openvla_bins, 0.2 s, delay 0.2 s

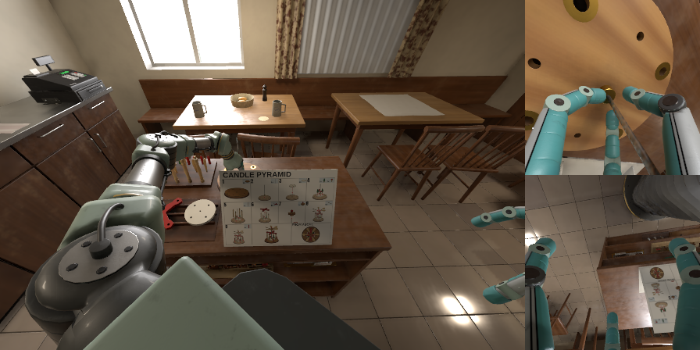R 391 139 259, 0 74 67, -80 -40 44, 142, tips 0 -82 147, 71 41 147, -71 41 147. L -113 -10 917, 27 53 80, 26 -84 47, 27, tips 0 23 147, 16 -9 144, -20 -12 147. Base. Head 37 42. Camera 669, 0 -74 -68

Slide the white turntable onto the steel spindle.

128 128 128 128 128 128 255 128 128 128 128 128 128 128 128 128 128 128 128 128 128 128 68 128 128 128 121 133 127 128 128 128 128 128 128 128 128
